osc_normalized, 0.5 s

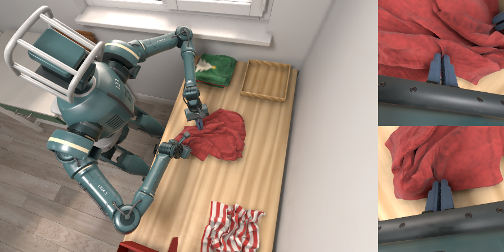R 367 -7 17, 14 41 -90, 96 -28 2, 3. L 401 121 21, 21 -35 -91, -86 -50 0, 4. Base. Camera 627 -311 1045, -25 37 -89, 94 29 -14

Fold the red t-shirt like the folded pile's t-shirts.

[0.042, -0.048, 0.153, -0.004, 0.002, -0.115, 0.97, 0.003, 0.033, 0.144, -0.002, -0.003, 0.050, 1.00, 0.000, 0.000, 0.000]
